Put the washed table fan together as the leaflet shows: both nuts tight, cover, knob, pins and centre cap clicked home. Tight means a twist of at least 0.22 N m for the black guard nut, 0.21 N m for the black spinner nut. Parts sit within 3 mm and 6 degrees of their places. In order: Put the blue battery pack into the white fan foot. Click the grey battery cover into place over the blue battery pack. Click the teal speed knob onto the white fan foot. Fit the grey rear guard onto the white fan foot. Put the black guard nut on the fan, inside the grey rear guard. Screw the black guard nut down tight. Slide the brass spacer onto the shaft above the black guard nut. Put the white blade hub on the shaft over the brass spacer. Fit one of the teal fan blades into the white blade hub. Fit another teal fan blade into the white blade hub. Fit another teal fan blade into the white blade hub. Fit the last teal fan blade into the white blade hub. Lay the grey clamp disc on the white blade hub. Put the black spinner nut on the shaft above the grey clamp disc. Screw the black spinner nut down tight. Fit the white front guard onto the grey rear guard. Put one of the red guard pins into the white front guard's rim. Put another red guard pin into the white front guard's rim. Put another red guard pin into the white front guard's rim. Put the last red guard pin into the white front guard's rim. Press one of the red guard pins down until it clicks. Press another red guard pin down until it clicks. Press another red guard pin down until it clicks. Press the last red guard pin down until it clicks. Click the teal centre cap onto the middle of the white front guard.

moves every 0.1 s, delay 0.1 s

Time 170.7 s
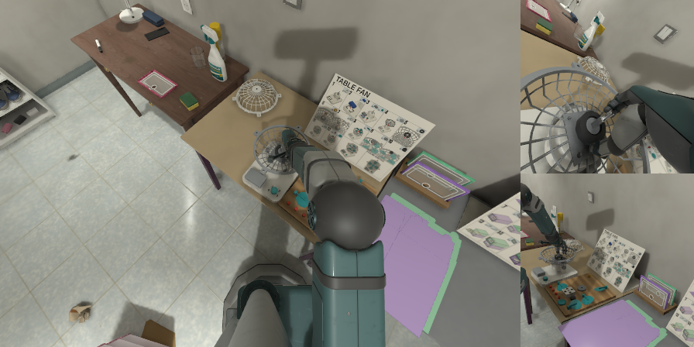C565 R525684364500599514499486599059t512509624i521583625m505583625e530572267 E590565

R479500504500497500500
R480500508499497500500t504505500
R485499500492498500500
R490499488485498499500
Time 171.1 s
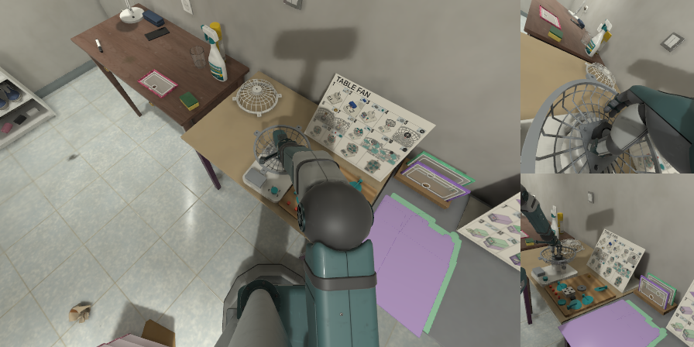C565 R517684365499599514494486599059t518509624i521583625m505583625e526573267 E590565

R495499481482499499500t498500500
R499499482482500499500t497498500
R506499495489501499500
R513500506496502500500t498498500
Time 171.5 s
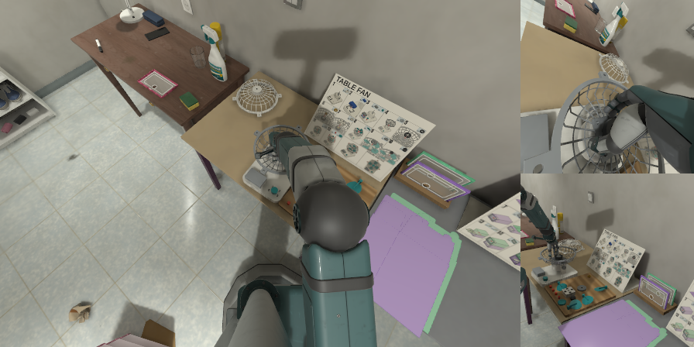C565 R514684358501600490493510599056t517512624i521583625m505583625e525572267 E590565

R519500507499503500500m499499500
R520500503500503500500
R520500501500503500500m498498500
R521501499500504500500m499497499
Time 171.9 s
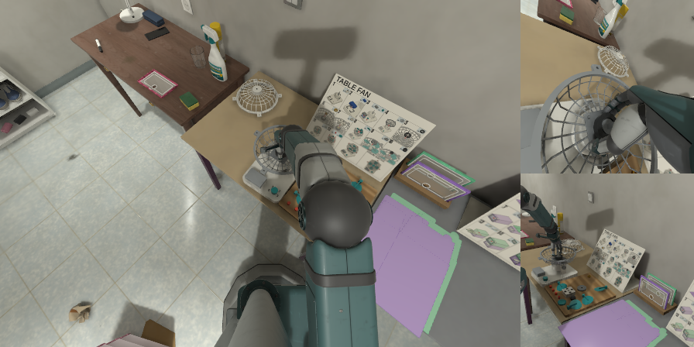C565 R520683360501599487496513599059t515511624i521584625m505586626e528574268 E590565

R521501494500504500500
R520500491501503500500i500496500
R514500499508502500500m500501500
R506501511515501500500i500494500
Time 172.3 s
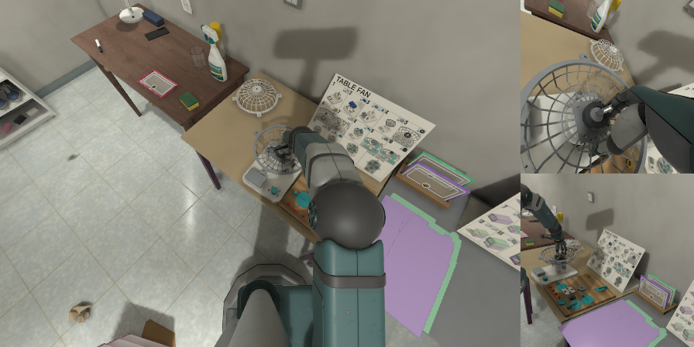C565 R528683358500599487501513599059t515510624i521587625m504583625e531573267 E590565

R500501518518500500500i500498500
R495501516517499500500i500501500
R489500505512498500500
R484500493505497500500
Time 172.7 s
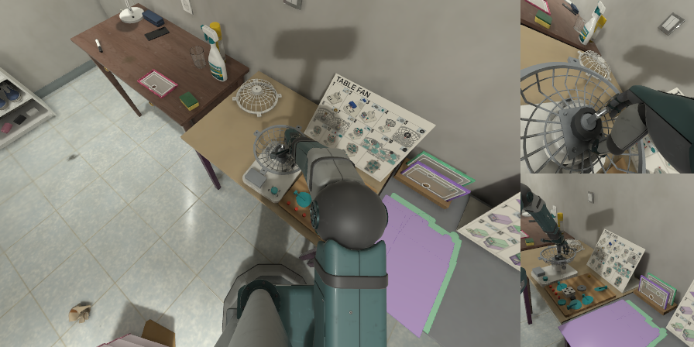C565 R529684365500600510501490599058t515510624i521582625m504584625e531573267 E590565

R479500492501496500500t503501500
R477500497500496500500t504502500
R478500504500497500500t505503500
R480500508499497500500
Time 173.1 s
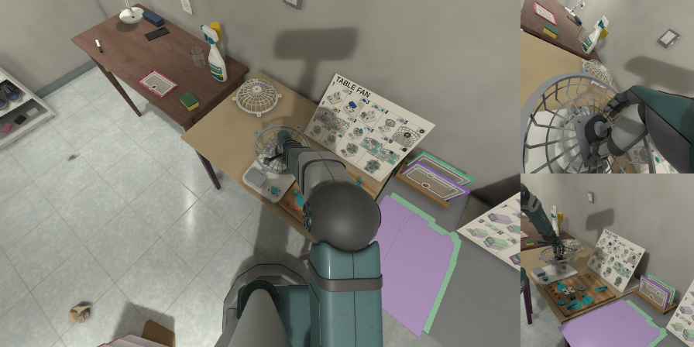C565 R521684363500599514496486599061t513508624i521583625m504584625e528572267 E590565

R485500499492498500500t503505500
R490499488485499499500
R495499481482499499500t500501500
R499499482482500499500t499499500
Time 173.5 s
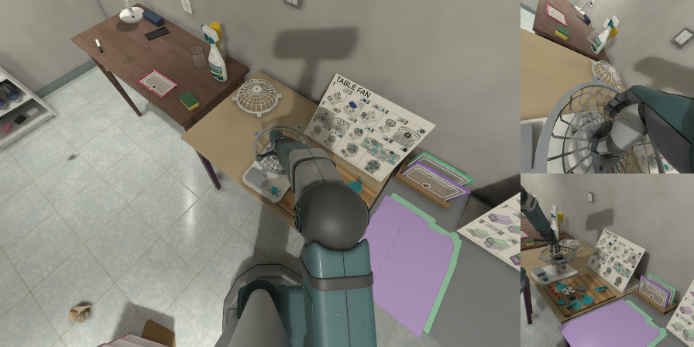C565 R515684362500600503493497600057t517511624i521583625m504584625e525573267 E590565

R507499495489501499500t498499500
R514499506496502500500
R519500507499503500500m500498500
R520501503500503500500
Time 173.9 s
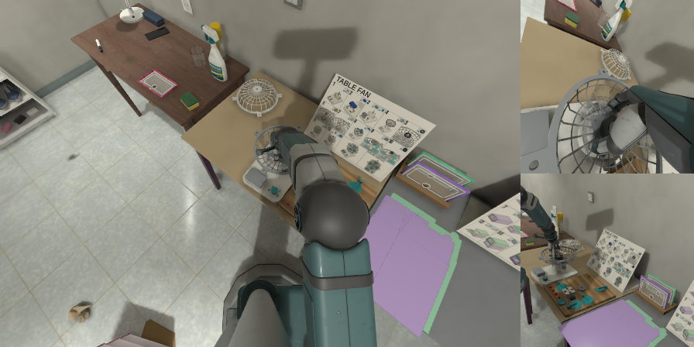C565 R517683359501599487494513599059t515511624i521583625m504586625e526574267 E590565

R520500501500503500500m500496500
R521500499500504500500
R521501494500504500500i499497500
R520501491501503500500m499500500
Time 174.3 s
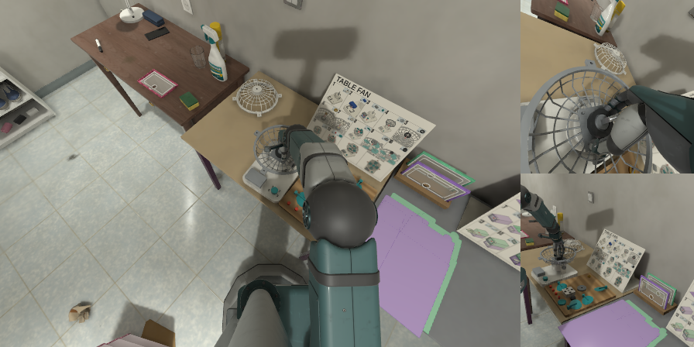C565 R524683360500599486499514599059t515511624i522587625m504583625e530574268 E590565

R514500500508502500500i499494500m500501500
R506500511515501500500m500501500
R500500517518500500500i500498500
R495501516517499500500i500501500
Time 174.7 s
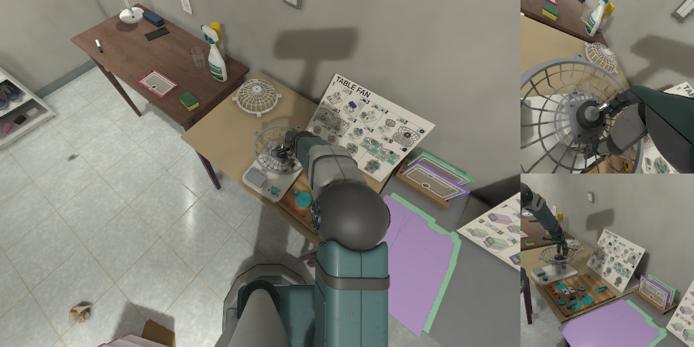C565 R530683361500600497502503600057t515511624i521582625m504583625e532572267 E590565

R489500505511498500500
R484500493505497500500
R479500492502496500500
R479500497500497500500t504501501
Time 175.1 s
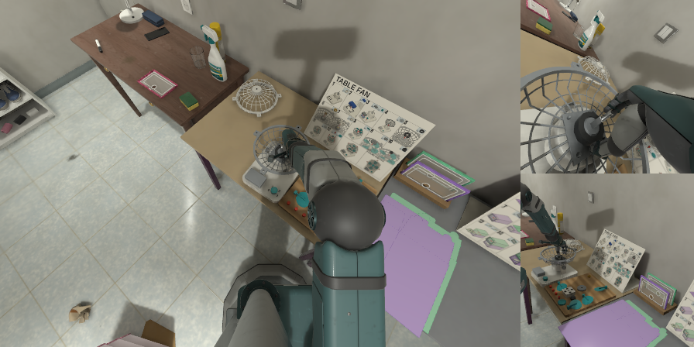C565 R525684364500599514499486599059t512509624i521583625m504583625e530572267 E590565

R486501500500498500500t505502501
Rt505503501
Rt504505500
hold
